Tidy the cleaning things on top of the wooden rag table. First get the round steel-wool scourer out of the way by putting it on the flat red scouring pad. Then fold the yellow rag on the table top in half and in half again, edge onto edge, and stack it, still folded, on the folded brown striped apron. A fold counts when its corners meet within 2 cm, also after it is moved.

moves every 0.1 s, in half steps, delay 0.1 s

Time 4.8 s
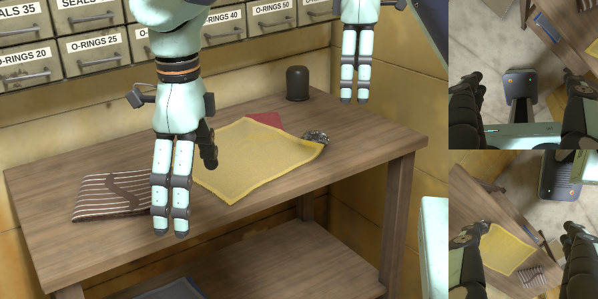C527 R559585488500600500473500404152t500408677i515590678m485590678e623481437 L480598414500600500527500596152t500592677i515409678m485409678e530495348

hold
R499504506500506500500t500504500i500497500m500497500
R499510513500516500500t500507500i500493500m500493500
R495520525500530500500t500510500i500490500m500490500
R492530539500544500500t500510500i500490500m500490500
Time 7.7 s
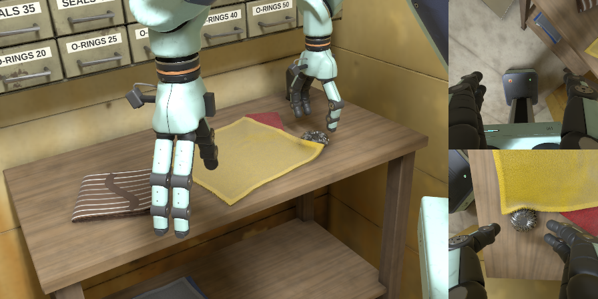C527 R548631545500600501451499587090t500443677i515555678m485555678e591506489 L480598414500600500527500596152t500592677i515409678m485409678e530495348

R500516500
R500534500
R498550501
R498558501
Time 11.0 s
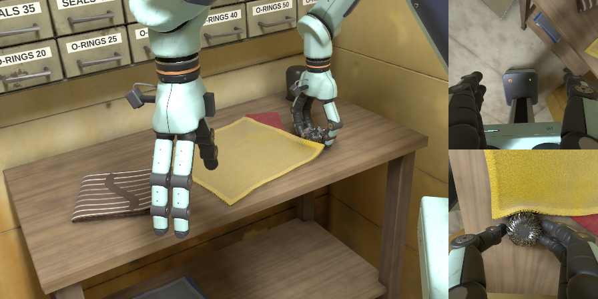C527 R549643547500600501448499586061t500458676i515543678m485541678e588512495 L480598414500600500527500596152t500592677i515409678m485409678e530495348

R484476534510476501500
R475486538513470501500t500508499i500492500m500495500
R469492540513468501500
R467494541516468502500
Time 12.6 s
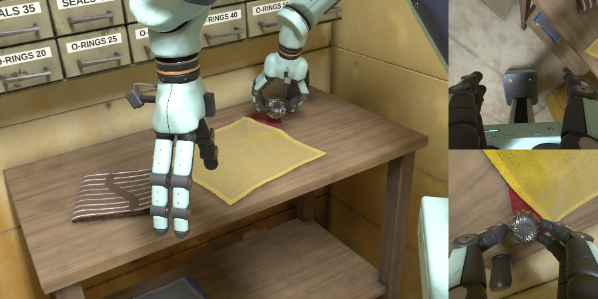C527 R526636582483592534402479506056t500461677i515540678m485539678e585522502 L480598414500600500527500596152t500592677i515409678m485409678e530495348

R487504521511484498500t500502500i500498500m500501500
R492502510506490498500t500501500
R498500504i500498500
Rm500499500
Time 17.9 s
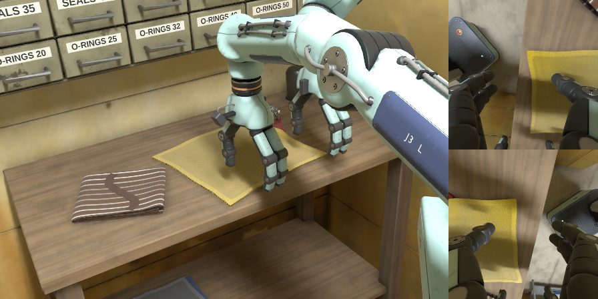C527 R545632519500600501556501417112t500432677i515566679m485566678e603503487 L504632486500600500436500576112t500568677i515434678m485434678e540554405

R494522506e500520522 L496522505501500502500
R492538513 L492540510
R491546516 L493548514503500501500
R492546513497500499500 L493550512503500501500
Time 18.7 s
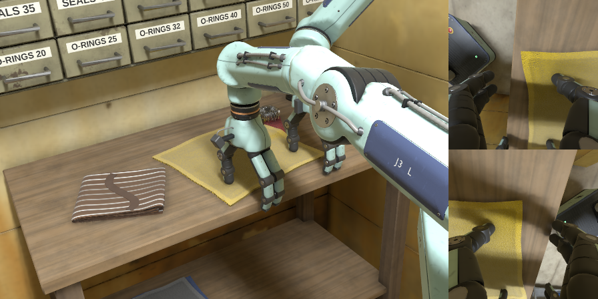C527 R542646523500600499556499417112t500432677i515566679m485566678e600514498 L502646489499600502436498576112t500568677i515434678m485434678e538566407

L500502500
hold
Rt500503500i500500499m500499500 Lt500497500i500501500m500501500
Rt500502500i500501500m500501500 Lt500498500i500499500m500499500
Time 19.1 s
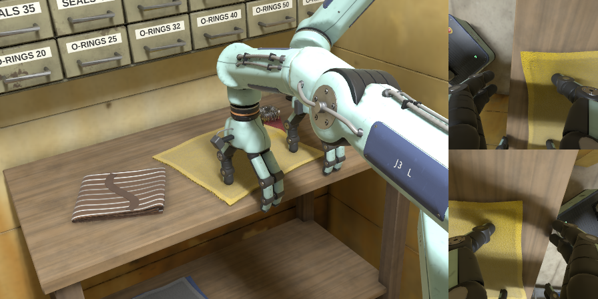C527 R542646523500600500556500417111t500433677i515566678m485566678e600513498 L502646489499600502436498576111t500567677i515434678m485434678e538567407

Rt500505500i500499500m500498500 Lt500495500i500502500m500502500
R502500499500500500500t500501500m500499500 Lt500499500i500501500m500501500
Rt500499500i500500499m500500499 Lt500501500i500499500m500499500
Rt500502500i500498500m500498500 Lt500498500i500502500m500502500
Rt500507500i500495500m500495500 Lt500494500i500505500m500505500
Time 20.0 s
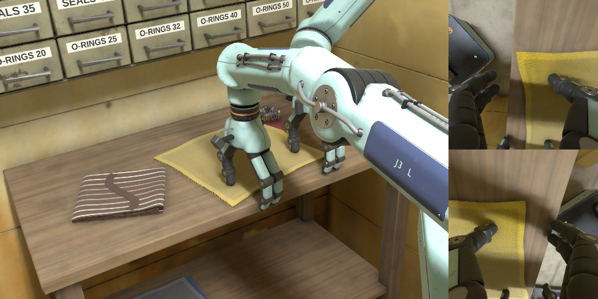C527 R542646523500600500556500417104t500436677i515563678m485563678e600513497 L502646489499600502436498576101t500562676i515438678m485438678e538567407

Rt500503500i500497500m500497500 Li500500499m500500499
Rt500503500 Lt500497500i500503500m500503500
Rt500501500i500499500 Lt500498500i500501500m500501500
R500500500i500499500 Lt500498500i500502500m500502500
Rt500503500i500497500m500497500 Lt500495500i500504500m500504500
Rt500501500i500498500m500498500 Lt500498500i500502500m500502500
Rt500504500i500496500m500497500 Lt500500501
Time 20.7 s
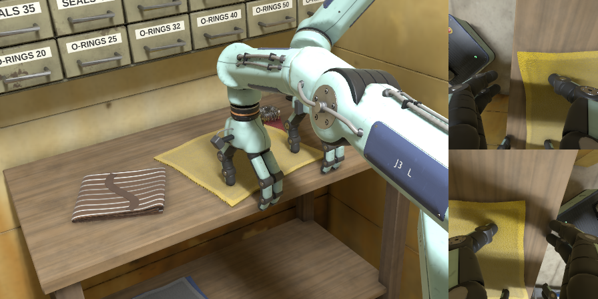C527 R542646523500600500556500417099t500438677i515559678m485559678e600513497 L502646489499600502436498576096t500561676i515442678m485442678e538567407

Rt500502500i500498500 Lt500497500i500503500m500503500
Rt500505500i500496500m500496500 Lt500499500i500502500m500502500
Rt500502500i500499500m500499500 Lt500501500i500501500m500501500
Rt500501500i500498500m500498500 Lt500497500i500503500m500503500
Rt500504500i500496500m500496500 Lt500499500i500502500m500502500
Rt500502500i500497500m500497500 Lt500496500i500503500m500503500
R501502502t500499500i500499500m500499500 Lt500499500i500501500m500501500
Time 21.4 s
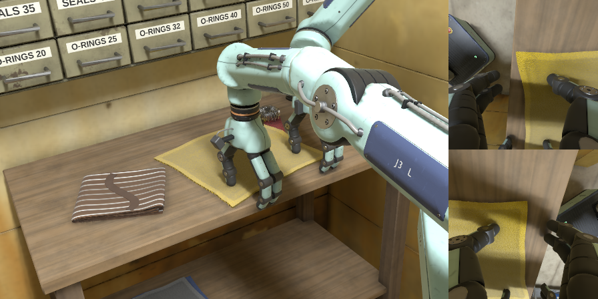C527 R542646523500600500556500417089t500442676i515554678m485554678e600513497 L502646489499600502436498576091t500559677i515445678m485445678e538567407

Rt500503500i500497500m500497500 Lt500496500i500503500m500503500
Rt500501500i500499500m500499500 Lt500499500i500501500m500501500
Ri500499500m500499500
R502500499t500505500i500496500m500496500 Lt500497500i500503500m500503500
Rt500503500i500497500m500497500 Lt500498500i500502500m500502500
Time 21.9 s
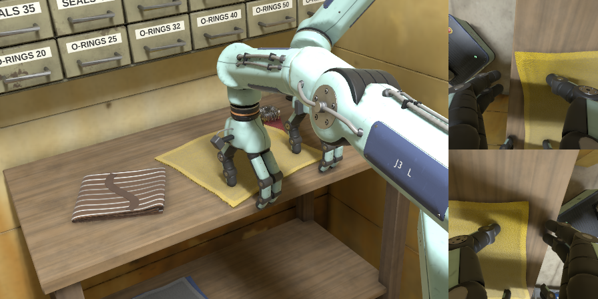C527 R542646523500600500556500417086t500443676i515552678m485552678e600513498 L502646489499600502436498576087t500557676i515447678m485447678e538567407

R500500500500500500500t500505500i500496500m500496500 Lt500495500i500505500m500505500
R500500500t500505500i500496500m500496500 Lt500495500i500505500m500505500
Rt500507500i500495500m500495500 Lt500494500i500505500m500505500
Rt500505500i500495500m500495500 Lt500495500i500505500m500505500
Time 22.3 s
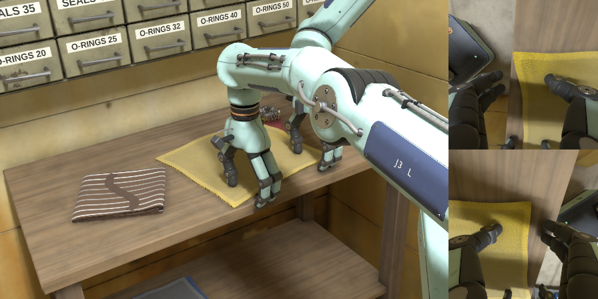C527 R543646523500600500556500417075t500449676i515547678m485546678e600513497 L502646489499600502436498576077t500552676i515453678m485453678e538567407

Rt500506500i500495500m500495500 Lt500494500i500505500m500505500
Rt500505500i500495500m500495500 L499498498t500492500i500505500m500505500
R502500499t500506500i500495500m500495500 Lt500494500i500505500m500505500
R503500501503500501500t500505500i500495500m500495500 Lt500493500i500505500m500505500
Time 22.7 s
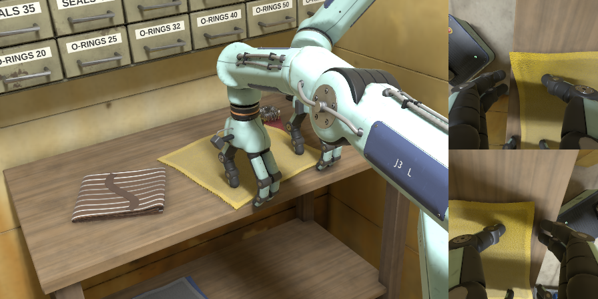C527 R543646523500600500556500417064t500455677i515541678m485541678e600513497 L502646489499600502436498576065t500545677i515458678m485458678e538566407

Rt500505500i500495500m500495500 Li500505500m500505500
R500500500500500500500t500505500i500496500 Lt500495500i500505500m500505500
Rt500505500 Lt500495500
Rt500501500 Lt500498500i500501500m500501500
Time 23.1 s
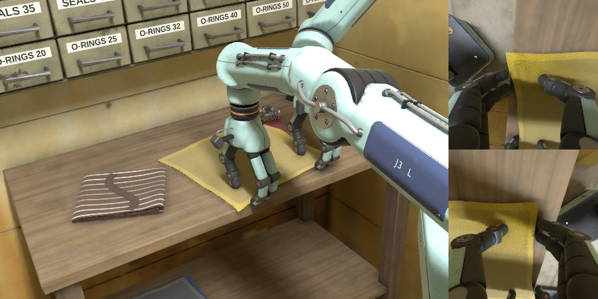C527 R543646523499600501556501417054t500460677i515536678m485536678e600513497 L502646489499600502436498576054t500540677i515464678m485464678e538567407

Rt500504499i500496499m500496499 Lt500495499i500504499m500504499
Rt500503500i500498500m500498500 Lt500492499i500506499m500506499
R498502501t500505500i500497500m500496500 L498502501i500507499m500506499
R496502505t500504500i500496500m500496500 L498502504501500502500t500493499i500506499m500506499
R494500506501500502500t500505500i500495500m500496500 Lt500494499i500505500m500506500
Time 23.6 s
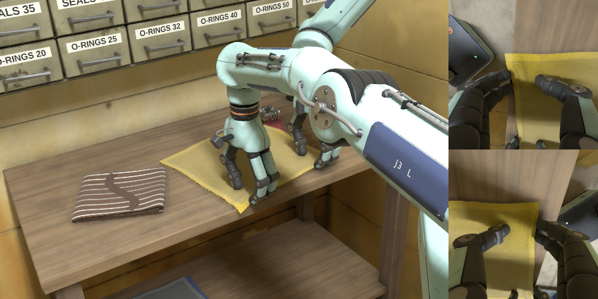C527 R543646523499600501556501417048t500463676i515534678m485534678e600513497 L502646489499600502436498576042t500534676i515469677m485469677e538567407

R496500505t500505500m500496500 L499500503t500494499i500505500m500505500
R496500505t500504500i500496500m500496500 L497500502i500504500m500504500
R496502505t500505500i500496500m500494500 Lt500495499i500505499m500504499
R496500505t500504500i500496500 L498500501501500502500m500504500
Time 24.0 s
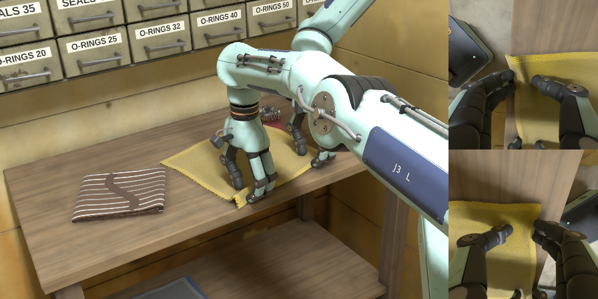C527 R542646525499600501556502417038t500469676i515529678m485529678e600513498 L501646490498600502436497576030t500527675i515474677m485474677e537569407

R498500504t500504500i500496500m500496500 L498500504t500496500i500504500m500504500
R498502504502500499500t500504500i500496500m500496500 L498498504503500501500t500497500m500503500
R496502505503500501500t500504500i500496500m500496500 L497500502503500501500t500497500i500503500m500503500
R498500504t500504500i500496500m500496500 L498498501504500502500t500497500i500503500m500503500
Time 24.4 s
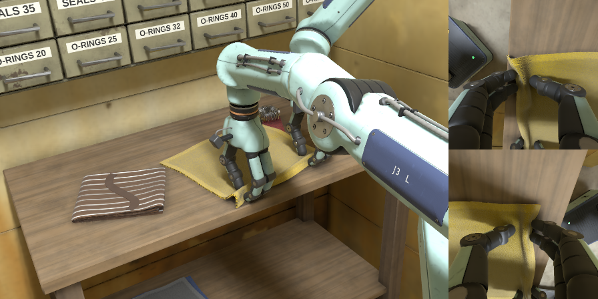C527 R541646526499600502556503417026t500475676i515524678m485523678e599514498 L501646491497600504436495576021t500523674i515479677m485479677e538568407

Rt500504500i500496500m500496500 L498502501t500497500i500503500m500503500
Ri500496500m500496500 Lt500497500i500503500m500503500
Rt500504500i500496500m500496500 Lt500497500i500503500m500503500
Ri500496500m500496500 Lt500497500i500503500m500503500
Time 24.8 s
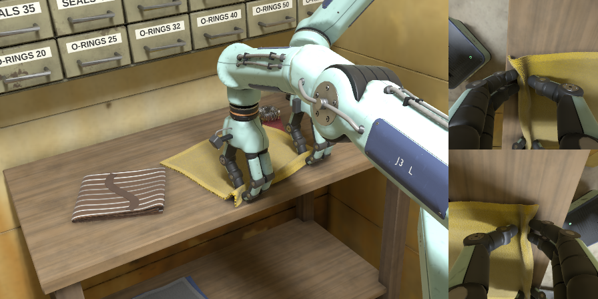C527 R541646526498600503556503417019t500478676i515520678m485519678e599514498 L500646491496600505436494576015t500520674i515482677m485482677e538565407

Rt500504500i500496500m500496500 Lt500497499i500503499m500503499
Rt500504500i500496500m500496500 L500500500t500497499i500503499m500503499
Ri500496500m500495500 Lt500497500i500503500
Rt500504500i500496500m500495500 Lt500498500m500502500
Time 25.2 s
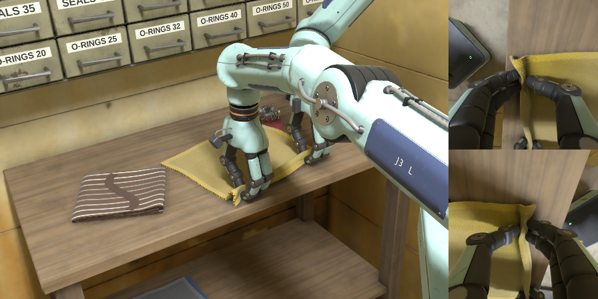C527 R541646526498600503556503417009t500483676i515514678m485514678e599514498 L500646491496600505436494576008t500516674i515486676m485486676e538566407

Rt500504500i500495500m500495500 Lt500498500i500502500m500502500
Rt500504500i500495500m500495500 Lt500498500i500502500m500503500
Rt500504500i500495500m500495500 Li500502500
Rt500505500i500495500m500494500 Lt500498500i500502500
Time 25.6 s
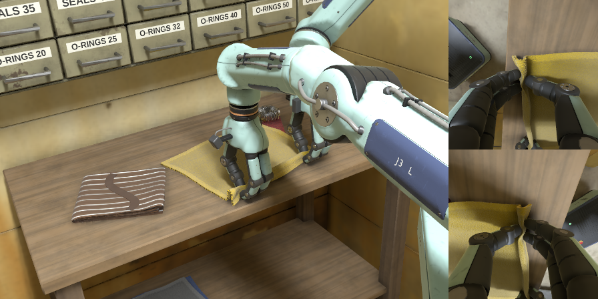C527 R541646526498600503556503417002t500485677i515510678m485510678e599514498 L500646491496600505436494576005t500515674i515487676m485487676e538566407

R500502500t500500499i500494500m500493500 Lt500497500i500503500m500502500
Rt500502499i500497499m500497499 Lt500497499i500503499
Rt500506498i500496498m500495497 Lt500497499m500503499
Rt500510497i500495497m500493496 Lt500496499i500503499
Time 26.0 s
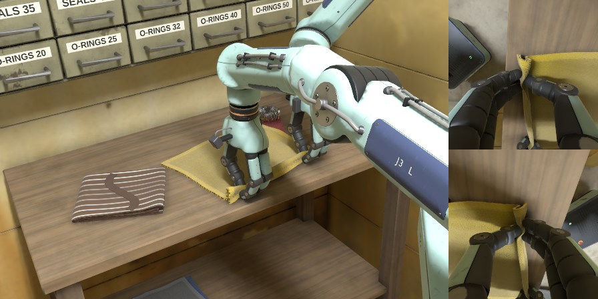C527 R541646526498600503556503417000t500484677i515507679m485507679e599514498 L500646491496600505436493576002t500513675i515489677m485488677e538566407

Rt500511496i500493497m500492496 Lm500503499
Lt500497499
Lt500497499
R502500499t500512495i500491496m500490496 L500498500t500495498i500505499m500505499
R504492495t500517493i500488495m500486494 L502492496t500490496i500508497m500509497
R507480488499502498500t500518492i500487494 L504482492497500499500t500489496i500509497
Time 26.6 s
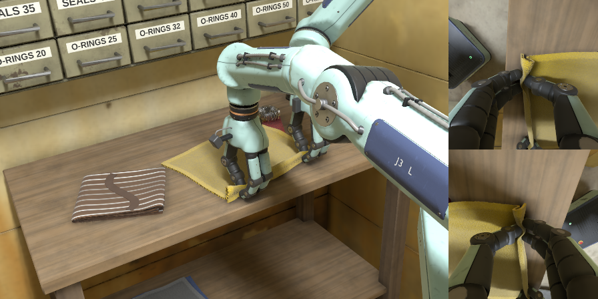C527 R541645526498600503556503417000t500486677i515507678m485507679e600513497 L500646491496600505436494576000t500513675i515490677m485490676e539564406

R513462479 L508464487496502498500m500509497
R516448470496504498500 L509452482495504496500i500509497
R518438462496506498500 L511440476495506496500t500489495
R518434455496508498500 L509436470495508496500i500510496m500509496
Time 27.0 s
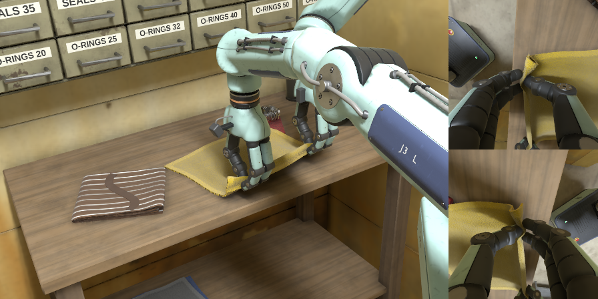C527 R544635520499600501554501416000t500487677i515507678m485507679e602505489 L502636487498600502438497578000t500512675i515490677m485491677e540556405

R517432446497512499500 L506430465496512498500t500488495
R515434440499516498500 L501430461496516498500
R512440439499516498500 L499434462499516498500
R509450446498516501500 L495444467500516500500m500510496
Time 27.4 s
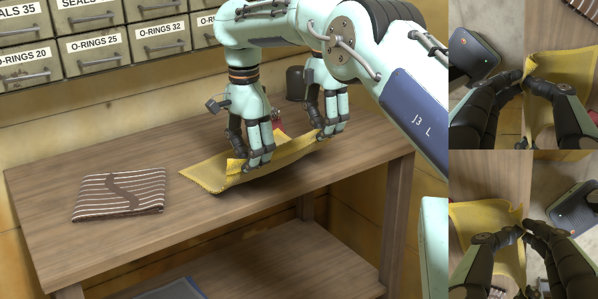C527 R547622509500600501546501411000t500487677i515507678m485507679e605495478 L503623480500600500445500584000t500512675i515490677m485491677e541543402

R508464458498512501500 L495460474498512501500
R506476472499508498500 L498476482497508499500e493478486
hold
R499498498
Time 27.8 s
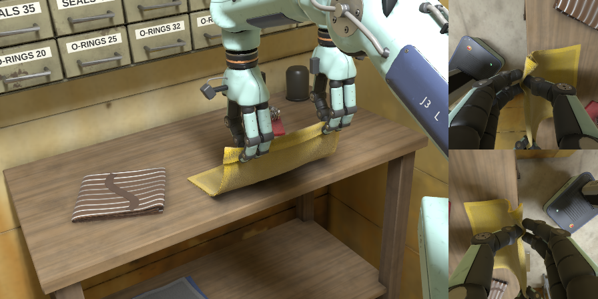C527 R549615501500600501539501408000t500487677i515507678m485507679e606488466 L502615476500600500452500588000t500512675i515490677m485491677e541533397

L500500500
hold
hold
hold
hold
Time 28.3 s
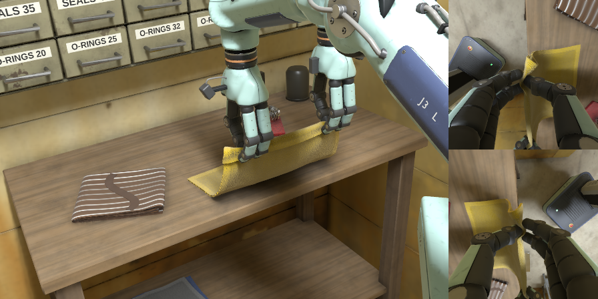C527 R549615501500600500539500408000t500487677i515507678m485507679e606488466 L502615476500600500452500588000t500512675i515490677m485491677e541533397

hold
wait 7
R499510506501500502500 L497510507503500501500
R496522515504498502500t500516493i500488495 L494522516504498502500t500489495m500509496
R490540528508498504500t500515493i500489495m500487494 L489540531508498504500t500490496i500509497m500509497
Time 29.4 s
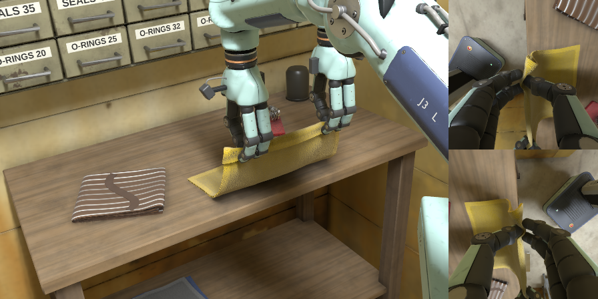C527 R548616502500600501539501408000t500487677i515507678m485507679e606489466 L502616476500600501452500588000t500512675i515490677m485491677e541533397

R483554540512498507500 L481552544512498507500m500508497
R477558552516498509500 L475558553516498509500i500508497
R471556558518498509500t500515494 L469558559518498509500
R470550556521500513500m500488495 L467552558521498513500
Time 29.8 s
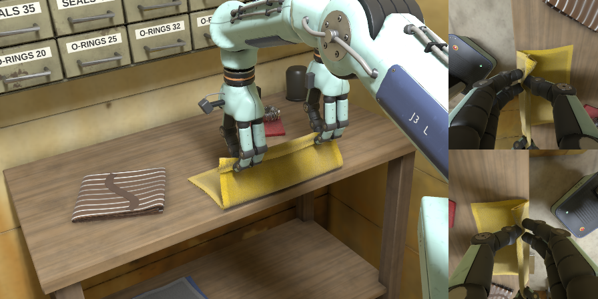C527 R545627510496600508540509409000t500487677i515507678m485507679e604494476 L498626485496600508451491587000t500512675i515491677m485491677e539542401

R471542550521500513500t500514494e487528538 L471544553522500512500
R480530535518500509500 L479530538518500509500
R487518521512500507500 L487518523514500507500
R494506509508500504500 L493506512
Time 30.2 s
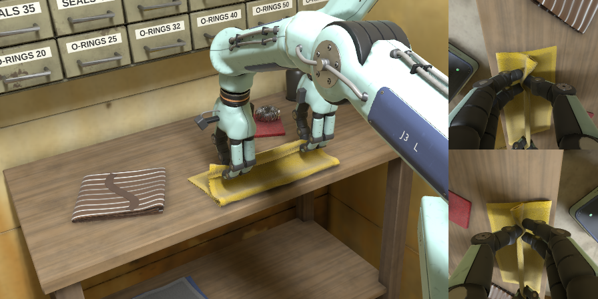C527 R539636521488597521539524411000t500487677i515507678m485507679e601501485 L492636496488597521451476584000t500512675i515491677m485491677e538550403

L498500504
hold
Ri500490496
R500500500
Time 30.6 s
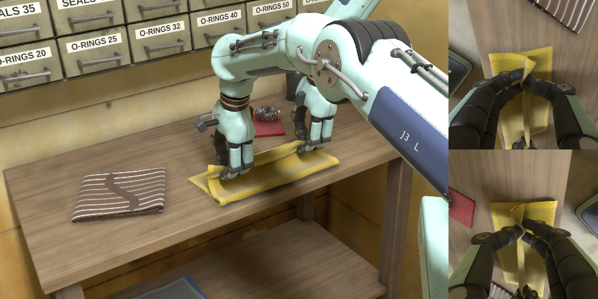C527 R538637522486596524539528412000t500487677i515507678m485507679e600501485 L491637498486596524452472583000t500512675i515491677m485491677e538550403

R500500500
R498504504501500502500 L499504498501500502500
R496508508504500502500 L500510500504500502500
R495514511507500503500 L500516500507500503500
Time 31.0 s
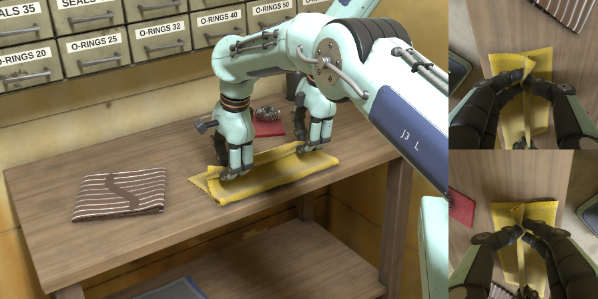C527 R538638523485596525539529412000t500487677i515507678m485507679e600502486 L491638498486596525452471583000t500512676i515491677m485491677e538549403

R494518509507500503500 L500518500508500504500
R496518508507500503500 L498516501e512494499
R498514504505500504500m500489495 L499512503504500502500t500490496e515500504
R498506501t500507496i500497497m500496497 Lt500496497i500502498m500502498e512500504
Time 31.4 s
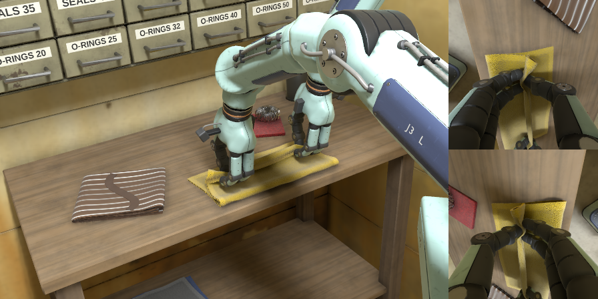C527 R537642525484594529538533414000t500487677i515507678m485507679e598504488 L491641498484594529453467582000t500512676i515491677m485491677e540547402

R499500503t500495499i500510500m500509499 L498500501t500507500i500491500m500491500
R498498504t500486500i500519500m500518500 L497498502t500515501i500484501m500483501
R496500505t500485500i500519500m500519500 L496500505t500516502i500483502m500483502e506512506
R494498509i500513500 L495500511t500510501i500489501m500489501
